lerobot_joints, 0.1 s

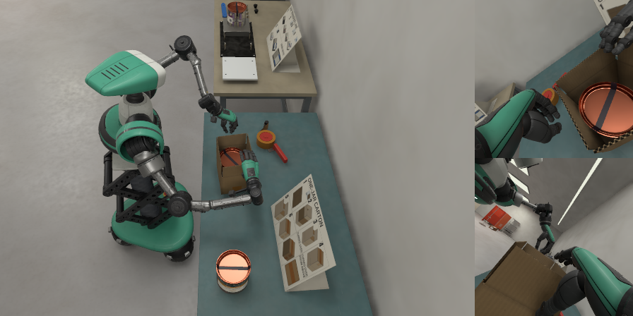R joints 34 41 -3 75 127 -96 -78, 489 -259 974, 4 76 -65, 3 65 76, 96, tips 15 -12 123, 21 106 124, 4 107 125, -13 107 122, -28 105 102. L joints 122 20 -108 113 70 -72 95, 466 -39 984, 0 0 -100, -100 5 0, 6, tips 15 -36 124, 21 -57 125, 4 -58 125, -13 -58 122, -27 -60 109. Torso joints 237. Base. Camera 194 -1206 2209, 17 62 -77, 97 -22 4
{"right_j1.pos": 34.0, "right_j2.pos": 41.1, "right_j3.pos": -2.8, "right_j4.pos": 75.0, "right_j5.pos": 126.6, "right_j6.pos": -95.7, "right_j7.pos": -77.5, "right_grip.pos": 100, "right_thumb_x.pos": 15.1, "right_thumb_y.pos": -12.0, "right_thumb_z.pos": 123.1, "right_index_x.pos": 21.1, "right_index_y.pos": 106.0, "right_index_z.pos": 124.1, "right_middle_x.pos": 3.9, "right_middle_y.pos": 106.6, "right_middle_z.pos": 125.4, "right_ring_x.pos": -12.5, "right_ring_y.pos": 106.5, "right_ring_z.pos": 121.8, "right_little_x.pos": -28.4, "right_little_y.pos": 104.6, "right_little_z.pos": 102.1, "left_j1.pos": 122.3, "left_j2.pos": 20.4, "left_j3.pos": -108.4, "left_j4.pos": 112.5, "left_j5.pos": 69.6, "left_j6.pos": -72.1, "left_j7.pos": 94.7, "left_grip.pos": 7, "left_thumb_x.pos": 14.9, "left_thumb_y.pos": -36.1, "left_thumb_z.pos": 124.2, "left_index_x.pos": 20.9, "left_index_y.pos": -57.3, "left_index_z.pos": 125.2, "left_middle_x.pos": 4.0, "left_middle_y.pos": -57.9, "left_middle_z.pos": 124.8, "left_ring_x.pos": -12.7, "left_ring_y.pos": -58.3, "left_ring_z.pos": 121.7, "left_little_x.pos": -27.1, "left_little_y.pos": -60.1, "left_little_z.pos": 109.1, "t1.pos": 236.6, "forward.pos": 0.0, "left.pos": 0.0, "turn_left.pos": 0.0}

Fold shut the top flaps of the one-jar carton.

{"right_j1.pos": 33.0, "right_j2.pos": 40.0, "right_j3.pos": -3.3, "right_j4.pos": 75.5, "right_j5.pos": 125.6, "right_j6.pos": -94.6, "right_j7.pos": -78.6, "right_grip.pos": 100, "right_thumb_x.pos": 15.5, "right_thumb_y.pos": -11.8, "right_thumb_z.pos": 123.0, "right_index_x.pos": 21.1, "right_index_y.pos": 106.1, "right_index_z.pos": 124.3, "right_middle_x.pos": 3.9, "right_middle_y.pos": 106.7, "right_middle_z.pos": 125.4, "right_ring_x.pos": -12.5, "right_ring_y.pos": 106.5, "right_ring_z.pos": 121.8, "right_little_x.pos": -28.4, "right_little_y.pos": 104.7, "right_little_z.pos": 102.2, "left_j1.pos": 120.9, "left_j2.pos": 18.1, "left_j3.pos": -108.8, "left_j4.pos": 111.2, "left_j5.pos": 68.3, "left_j6.pos": -72.0, "left_j7.pos": 96.3, "left_grip.pos": 6, "left_thumb_x.pos": 15.1, "left_thumb_y.pos": -36.6, "left_thumb_z.pos": 124.3, "left_index_x.pos": 21.0, "left_index_y.pos": -57.8, "left_index_z.pos": 125.0, "left_middle_x.pos": 4.0, "left_middle_y.pos": -58.0, "left_middle_z.pos": 124.8, "left_ring_x.pos": -12.7, "left_ring_y.pos": -58.6, "left_ring_z.pos": 121.7, "left_little_x.pos": -27.2, "left_little_y.pos": -60.6, "left_little_z.pos": 109.2, "t1.pos": 236.7, "forward.pos": -0.1, "left.pos": -0.1, "turn_left.pos": 0.0}
